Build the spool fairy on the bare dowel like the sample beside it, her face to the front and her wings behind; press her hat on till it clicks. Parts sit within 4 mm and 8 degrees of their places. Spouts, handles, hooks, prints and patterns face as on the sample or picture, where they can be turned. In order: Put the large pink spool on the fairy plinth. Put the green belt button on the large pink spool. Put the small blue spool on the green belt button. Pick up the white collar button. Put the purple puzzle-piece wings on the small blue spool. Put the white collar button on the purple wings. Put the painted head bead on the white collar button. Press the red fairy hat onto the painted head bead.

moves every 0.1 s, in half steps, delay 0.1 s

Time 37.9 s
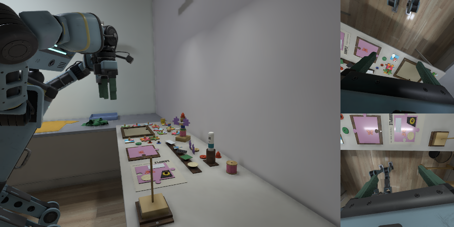C509 R442515425500600500552500415110e411474356 L407521509499600500447499585110e353480561

hold
B505498500
B517494500
B531488500
B542484500
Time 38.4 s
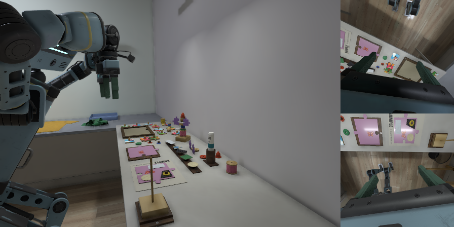C509 R448514426501600500552500415110e418474358 L413521510500600500447500585110e361480563

B548482501
B544484501
B535487500
B519492500
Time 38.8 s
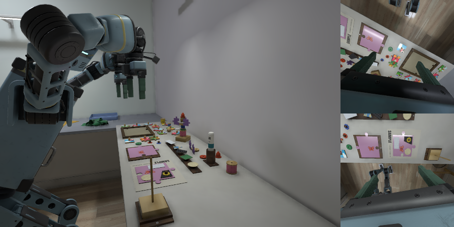C509 R470515431500600500552500415110e438474362 L435522514499600500447499585110e380480567

hold
hold
hold
hold
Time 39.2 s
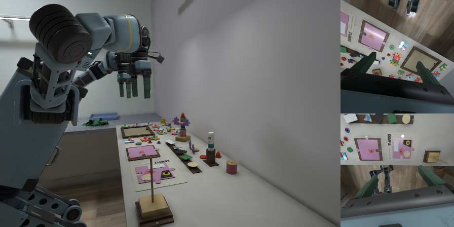C509 R470514430501600500552500415110e440474362 L435521514500600500447499585110e382480567

hold
hold
hold
hold
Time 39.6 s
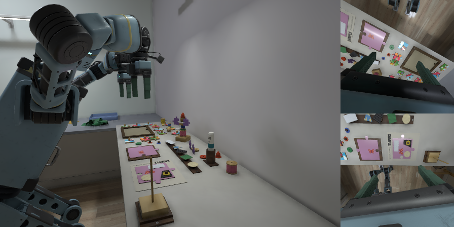C509 R470515431500600500552500415110e440474362 L435521514499600500447499585110e382480567

hold
R501508490499494501500 L500502506499492501500
R500518477499486501500 L500504511497484503494
R500532460499478504500 L500508517497476506500
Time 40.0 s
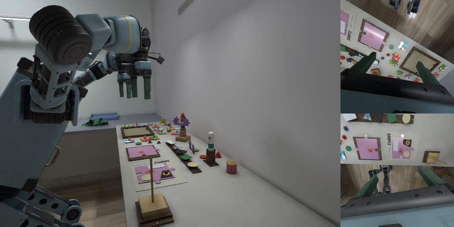C509 R470517428500600499557500418110e440476360 L435522516499600499442500582109e381480568

R501544448497470506500 L499510521497470506491
R502550441496466504500 L500510523494466506500
R502548441496464504500 L499510524494464506495
R501546442496464504500 L499510524494466506500
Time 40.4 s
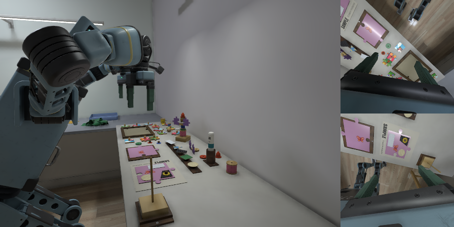C509 R471527416497600497575500434110e441491351 L435524520495600495424499565095e379482571

R502548441493464504500e495572468 L499510524493466504496e485502519
R506546442493466504500e493562473 L500510523493464504500e482502519
R509542450494466503500e497564480 L500508523493466504496e485506519
R511534463496470501500e501556487 L500508520494472503500e486508517
